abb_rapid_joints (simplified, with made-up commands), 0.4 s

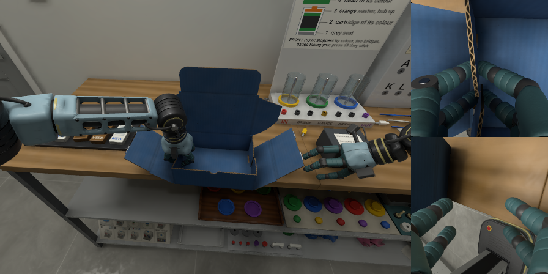R joints 107 77 -122 98 -44 53 -94, 489 -280 906, 21 66 -72, 14 -75 -65, 55, tips 19 -36 131, 19 36 131, -19 36 132, -19 -36 132. L joints 98 32 -109 97 -97 70 -24, 524 109 869, 22 0 -97, -1 -100 0, 0, tips 19 3 130, 19 -9 130, -19 -6 128, -19 7 130. Torso joints 645. Base. Camera 132 5 1350, 72 5 -70, 7 -100 0
T_ROB_R: MoveAbsJ [107.2,76.6,-121.9,97.5,-44.2,53.5,-94.4], v10, fine, tool0;
T_ROB_R: g_MoveTo 55.3;
T_ROB_R: Set_thumb [18.5,-36.0,131.3];
T_ROB_R: Set_index [18.6,35.6,131.5];
T_ROB_R: Set_middle [-18.6,36.4,131.6];
T_ROB_R: Set_ring [-18.6,-36.4,131.5];
T_ROB_L: MoveAbsJ [98.1,32.1,-108.6,96.7,-96.9,69.6,-24.1], v10, fine, tool0;
T_ROB_L: g_MoveTo 0.0;
T_ROB_L: Set_thumb [19.2,2.9,129.6];
T_ROB_L: Set_index [18.6,-9.2,130.4];
T_ROB_L: Set_middle [-18.6,-5.6,128.5];
T_ROB_L: Set_ring [-18.6,7.1,130.1];
Set_torso [645.4];
Set_base [0.0,0.0,0.0];

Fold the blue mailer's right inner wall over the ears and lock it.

T_ROB_R: MoveAbsJ [106.5,74.6,-121.5,95.5,-43.4,52.8,-94.9], v30, fine, tool0;
T_ROB_R: g_MoveTo 55.0;
T_ROB_R: Set_thumb [18.5,-35.8,131.2];
T_ROB_R: Set_index [18.6,35.6,131.6];
T_ROB_R: Set_middle [-18.6,36.0,131.8];
T_ROB_R: Set_ring [-18.6,-36.8,131.5];
T_ROB_L: MoveAbsJ [97.2,31.5,-108.8,95.4,-96.5,69.2,-24.9], v20, fine, tool0;
T_ROB_L: g_MoveTo 0.2;
T_ROB_L: Set_thumb [18.1,-19.0,115.6];
T_ROB_L: Set_index [18.6,25.0,106.8];
T_ROB_L: Set_middle [-18.6,22.5,109.3];
T_ROB_L: Set_ring [-18.6,-24.8,107.1];
Set_base [0.1,0.0,0.0];
